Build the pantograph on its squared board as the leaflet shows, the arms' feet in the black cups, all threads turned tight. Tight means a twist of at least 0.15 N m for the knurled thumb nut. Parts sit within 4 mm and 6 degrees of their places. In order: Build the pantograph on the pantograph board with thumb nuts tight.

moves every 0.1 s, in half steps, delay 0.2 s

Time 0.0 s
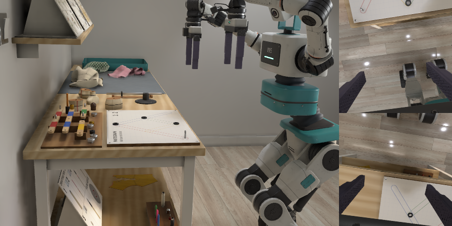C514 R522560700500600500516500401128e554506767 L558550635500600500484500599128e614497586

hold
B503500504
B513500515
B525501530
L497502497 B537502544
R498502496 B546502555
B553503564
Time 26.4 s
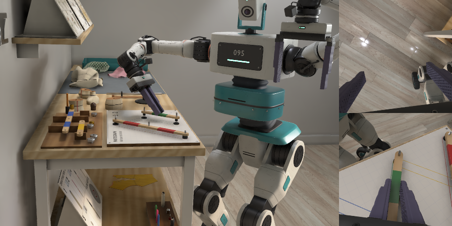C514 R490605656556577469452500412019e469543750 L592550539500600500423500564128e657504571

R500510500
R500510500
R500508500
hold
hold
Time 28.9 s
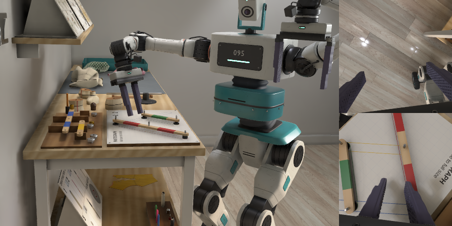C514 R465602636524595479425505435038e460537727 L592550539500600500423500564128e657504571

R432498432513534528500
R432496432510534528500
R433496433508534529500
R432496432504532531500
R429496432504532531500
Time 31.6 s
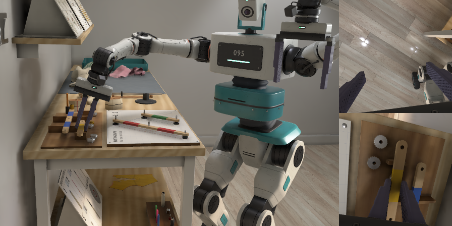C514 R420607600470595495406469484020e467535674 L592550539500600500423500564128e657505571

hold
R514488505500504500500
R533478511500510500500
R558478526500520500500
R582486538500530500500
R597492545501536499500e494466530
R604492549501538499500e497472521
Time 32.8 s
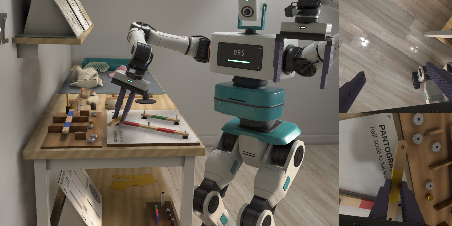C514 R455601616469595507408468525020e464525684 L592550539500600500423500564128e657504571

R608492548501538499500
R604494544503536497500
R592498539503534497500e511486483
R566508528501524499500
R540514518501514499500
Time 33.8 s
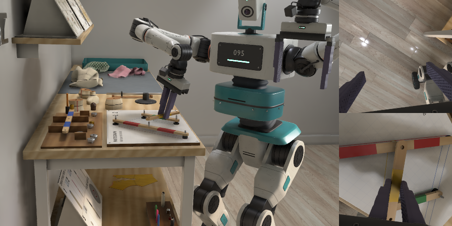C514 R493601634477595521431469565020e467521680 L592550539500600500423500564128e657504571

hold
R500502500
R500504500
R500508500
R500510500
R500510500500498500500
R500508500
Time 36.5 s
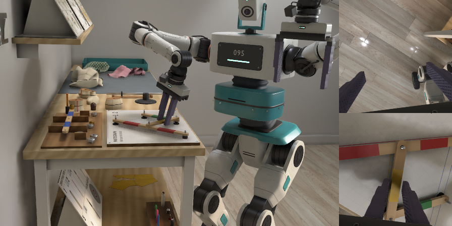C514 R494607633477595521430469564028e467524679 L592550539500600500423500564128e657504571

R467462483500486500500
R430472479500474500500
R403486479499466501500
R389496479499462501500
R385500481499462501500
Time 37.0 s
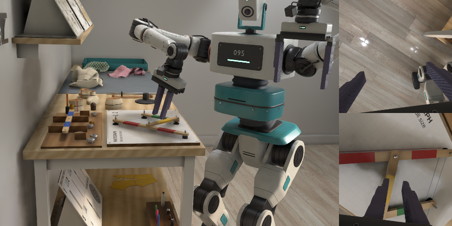C514 R486600630476595518424470557032e466522682 L592550539500600500423500564128e657504571

R386502479499462504500e487508537
R386502479499462504500e491504530
R384500478500460506500
R383500480499460507500
R386502479500462508500
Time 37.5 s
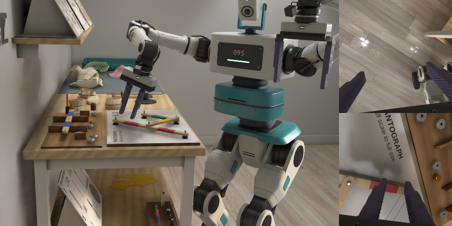C514 R456600624470595508409469527038e462524692 L592550539500600500423500564128e657504571

R386502479500462508500
R387502478500464508500
R394502479502472507500
R404502480500480506500
R427504485499490504500
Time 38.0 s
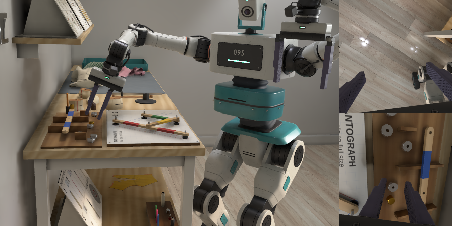C514 R424600619463593497407463494038e461528694 L592550539500600500423500564128e657504571

R453504489
R477502492
hold
hold
hold
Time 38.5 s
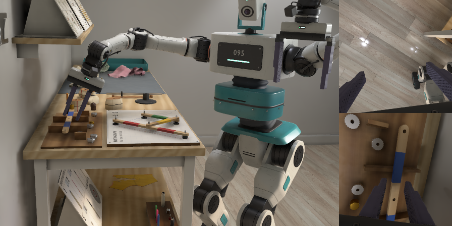C514 R407601615462592494409461485038e462532689 L592550539500600500423500564128e657504571

R496512499
R490524499500498500500
R487530499
R489526498
R496516499
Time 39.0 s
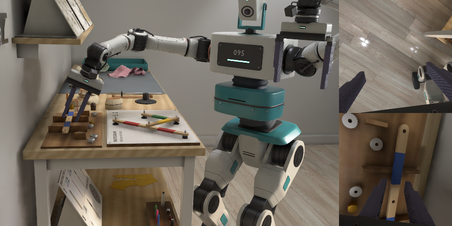C514 R406603615461592494409461485038e461533688 L592550539500600500423500564128e657504571

hold
hold
R499500501500500500462
hold
R500500500
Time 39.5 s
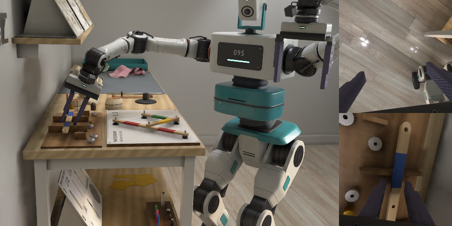C514 R405607615461592493409461485038e462535687 L592550539500600500423500564128e657504571

hold
hold
hold
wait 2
R512482505500504500500
R528466514500508500500
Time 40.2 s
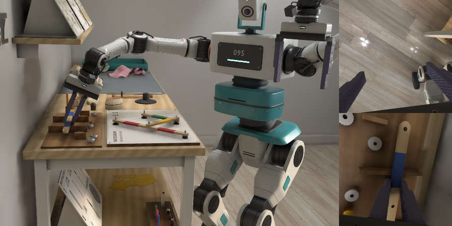C514 R405607615461592493409461485020e462535687 L592550539500600500423500564128e657504571

R554466536501520501500e496466537
R582480556500534500500e495466547
R596490569501542499500
R602494575503546497500
R604496576503548497500
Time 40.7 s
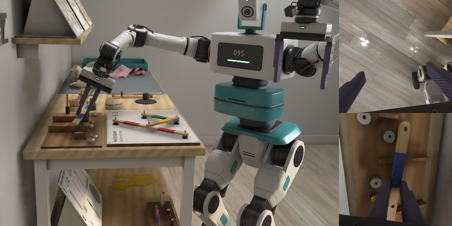C514 R419601624460592500408460503020e460529696 L592550539500600500423500564128e657504571

R604496576501548499500
R605496575501548499500
R605496575501548499500e502488518
R602498572503546497500
R592500565503542497500
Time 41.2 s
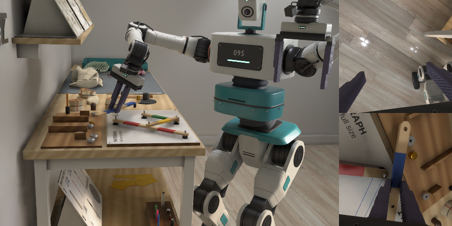C514 R447599645464592516418460541020e460526706 L592550539500600500423500564128e657504571

R567508548503530497500
R541516529501518499500
R520514513501510499500
hold
hold
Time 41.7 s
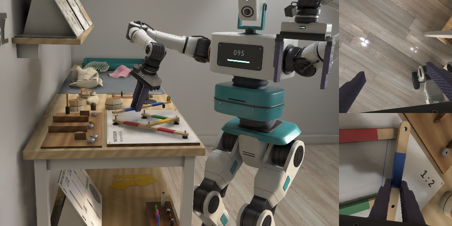C514 R465601658470592526432461562020e460525710 L592550539500600500423500564128e657504571

hold
R500502500
R500504500
R501508501
R500508500
R500508500
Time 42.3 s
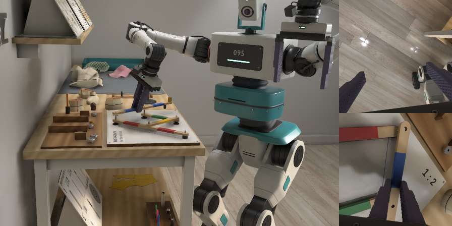C514 R465602658471592527433461563020e460526709 L592550539500600500423500564128e657504571

R500508500
R500510500
R500510500
R500508500
R500508500
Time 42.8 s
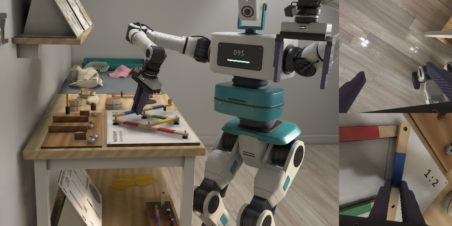C514 R465604658471592527433461563020e460527709 L592550539500600500423500564128e657504571

R500510500
R500510500
R500506500
hold
hold
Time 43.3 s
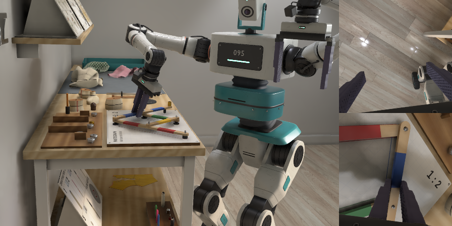C514 R465607658471592527433461563020e459528709 L592550539500600500423500564128e657504571

R500500500500500500510
R500500500500500500508
hold
hold
hold
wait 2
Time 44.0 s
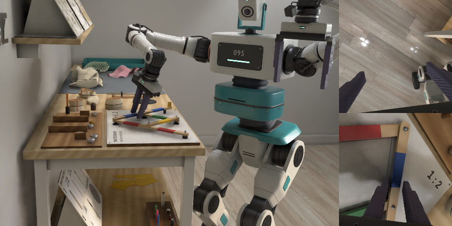C514 R465607658471592527433461563028e459528709 L592550539500600500423500564128e657504571

hold
R495488487496496496514
R490478472490494493500
R474480457483490492500
R459490447476486491500e501500528
R454494441473484488500e501502531
R452494440473484488500
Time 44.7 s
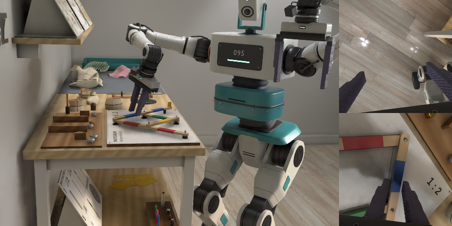C514 R462604652474595519428468562028e459528711 L592550539500600500423500564128e657504571

R452492440471484490500
R448494441471484493500
R435496443473486494500
R421498447476488494500
R412502460484492496500
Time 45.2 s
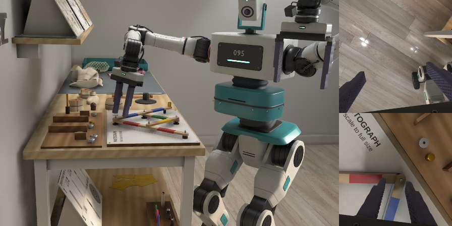C514 R449602636483598490417491556042e459530717 L592550539500600500423500564128e657504571

R414508475493496499500
R431508486
R453504492
R476502497
hold
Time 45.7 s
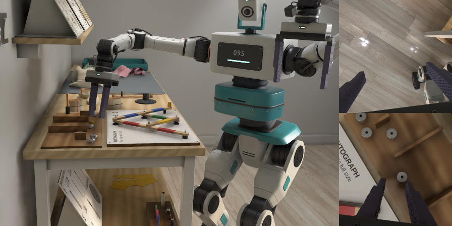C514 R428603627488597478414501550042e459534713 L592550539500600500423500564128e657504571

hold
hold
R500512497
R497522494e500500492
R495528493
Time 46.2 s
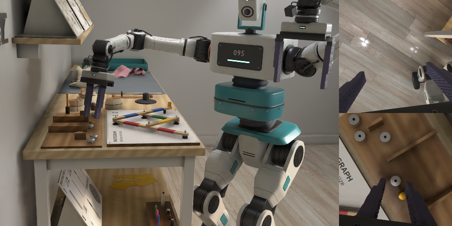C514 R425603626487597478414500551042e458534712 L592550539500600500423500564128e657504571

R497526492
R497528494
R497524494
R497514497
hold
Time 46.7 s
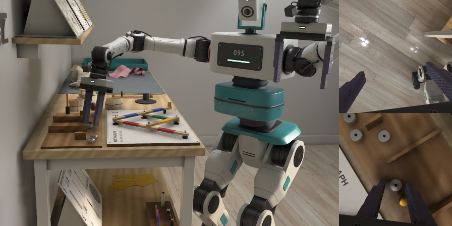C514 R424610624487597478414500551042e458536709 L592550539500600500423500564128e657504571

R500500500
R500500500499500501460
R500500500499500501460
R500500500500500500460
hold
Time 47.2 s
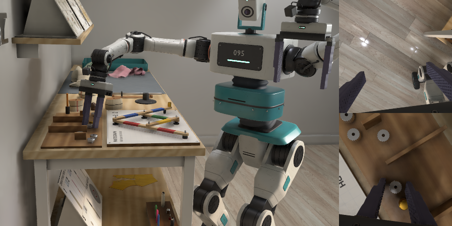C514 R423612624487597477414500551042e458537709 L592550539500600500423500564128e657504571

R501500499500500500475
hold
hold
hold
hold
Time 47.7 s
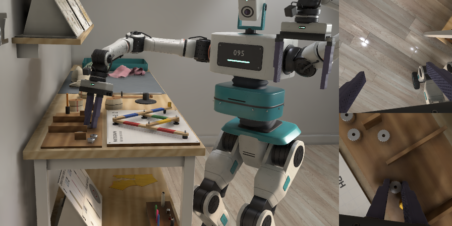C514 R424612624487597477414500551025e458537709 L592550539500600500423500564128e657504571

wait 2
R509484505500488500500
R519470509500472500500
R530468514500452500500
R539474520501436499500
R545476522501430499500
R546478523500428500500
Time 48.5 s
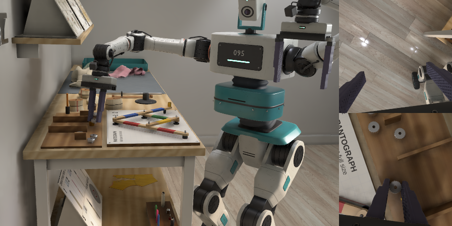C514 R429606626493596475403500526025e458536713 L592550539500600500423500564128e657504571

R548478525500428500500
R546478526501428499500e502494513
R545480525501428499500e502492507
R543484524501432499500e502494504
R533496520500448500500
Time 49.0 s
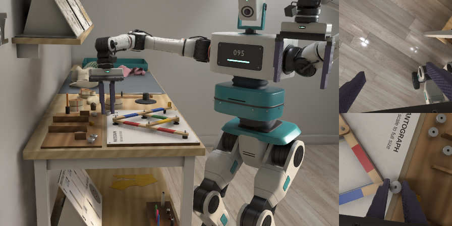C514 R441600633510597476409499459025e459536720 L592550539500600500423500564128e657504571

R520506513500466500500
R510508507501482499500
hold
hold
hold
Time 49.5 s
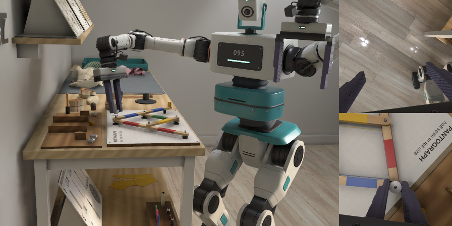C514 R447600637518597481429500430025e459535721 L592550539500600500423500564128e657504571

R500506500
R499510501
R499510501499500501500
R500510500
R500510500
R500510500
